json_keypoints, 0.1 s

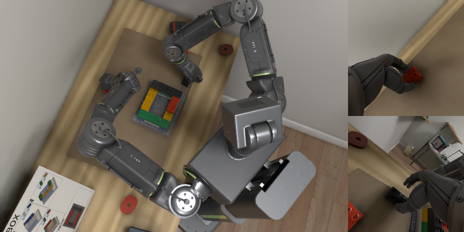R 363 -212 51, -1 0 -100, -97 -26 1, 51, tips 13 7 104, 20 71 105, 6 71 105, -8 34 55, -18 33 50. L 568 38 28, 0 0 -100, -97 -25 0, 27, tips 13 -19 104, 20 -58 105, 5 -58 105, -8 -33 52, -17 -33 47. Base. Camera 137 322 1346, 12 -27 -96, -73 -67 10
{"right": {"points": [363.4, -212.0, 171.0, 397.1, -203.1, 50.8, 328.2, -221.3, 51.3], "thumb": [12.7, 6.8, 103.9], "index": [19.7, 70.7, 105.2], "middle": [5.9, 70.7, 105.0], "ring": [-8.3, 33.9, 55.2], "little": [-17.9, 32.9, 49.8]}, "left": {"points": [568.2, 37.4, 148.5, 545.7, 31.8, 28.4, 591.1, 43.3, 28.5], "thumb": [13.0, -18.8, 104.2], "index": [19.8, -58.2, 105.0], "middle": [4.8, -58.2, 104.7], "ring": [-8.4, -33.4, 51.6], "little": [-17.4, -33.2, 46.6]}, "base": [0.0, 0.0, 0.000]}

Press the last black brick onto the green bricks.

{"right": {"points": [363.6, -211.8, 170.2, 396.6, -203.2, 50.0, 329.1, -220.9, 50.4], "thumb": [12.8, 9.4, 103.9], "index": [19.7, 69.2, 105.2], "middle": [5.4, 69.2, 105.1], "ring": [-8.4, 34.0, 54.4], "little": [-17.3, 33.2, 49.6]}, "left": {"points": [568.2, 37.5, 148.4, 552.9, 33.7, 28.4, 584.1, 41.6, 28.5], "thumb": [14.0, -33.9, 101.2], "index": [19.0, -50.4, 103.2], "middle": [4.6, -50.7, 102.1], "ring": [-8.4, -33.4, 49.9], "little": [-17.5, -33.2, 44.8]}, "base": [0.0, -0.1, 0.000]}
